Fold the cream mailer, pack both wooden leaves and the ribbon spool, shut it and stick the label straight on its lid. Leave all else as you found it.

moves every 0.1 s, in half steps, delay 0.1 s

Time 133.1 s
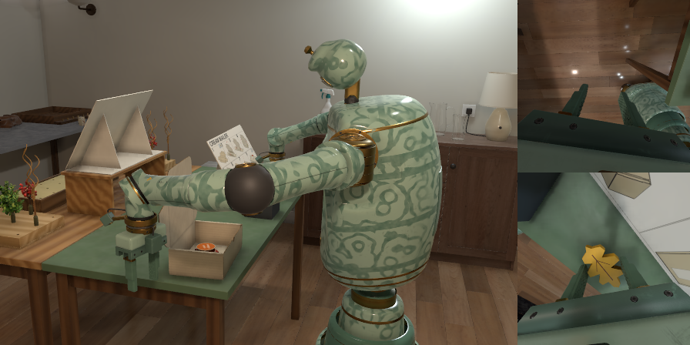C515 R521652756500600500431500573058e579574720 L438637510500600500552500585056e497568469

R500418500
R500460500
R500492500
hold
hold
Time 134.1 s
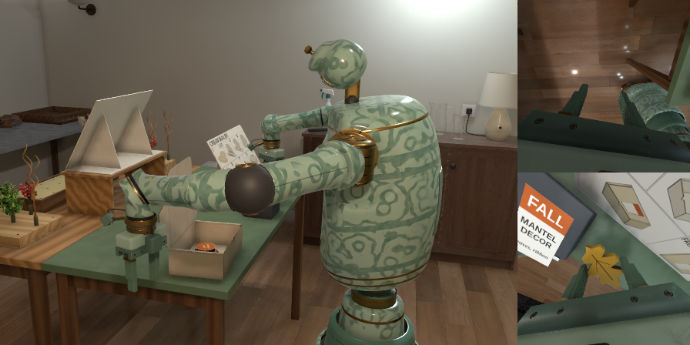C515 R513638731500600501451499587058e583569720 L438637509500600500552500585056e497568469

R459498375497534501500
R458498372498536499500
R458498372500536500500
R459498375500534500500e430516495
R459498375500534500500e419514491
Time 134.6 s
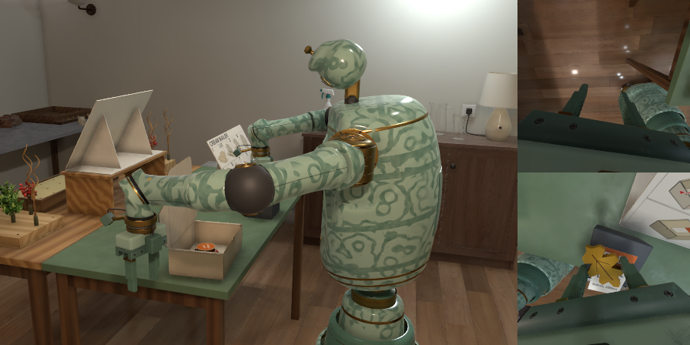C515 R503638699500600500479500598058e574573720 L438637510500600500552500585056e497568469

R458496372499534502500
R460498373499534502500
R461496376500534500500
R461496376500536500500
R459498375499536502500
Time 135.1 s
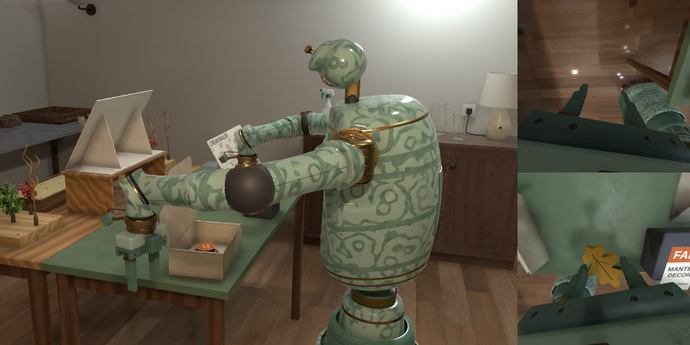C515 R491637661501600501516499599058e541578711 L438637510500600500552500585056e497568469

R459498375499534502500
R459496375499534502500
R461496376499536502500
R461496376499536502500
R459496375499534502500
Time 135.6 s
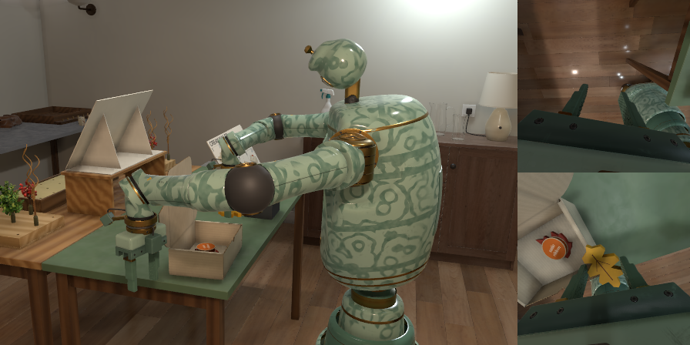C515 R480636626501600500547499588058e514576688 L438637510500600500552500585056e497568469

R459498375499534502500
R460498373498534503500e446498385
R459496375498522503500e458504381
R463496384e469504385
R478498428
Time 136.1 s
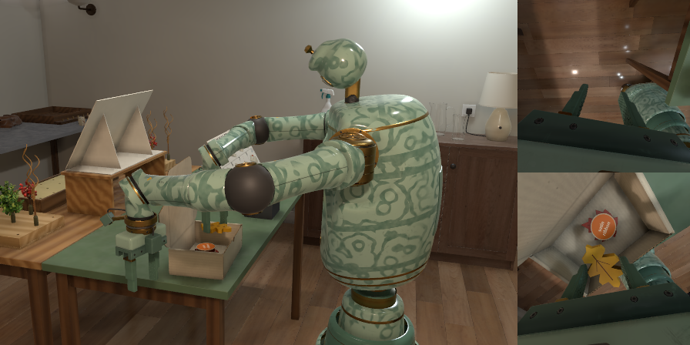C515 R469636591501600501566499575058e500575656 L438637509500600500552500585056e497568469

R491498476
R497498501
hold
hold
hold
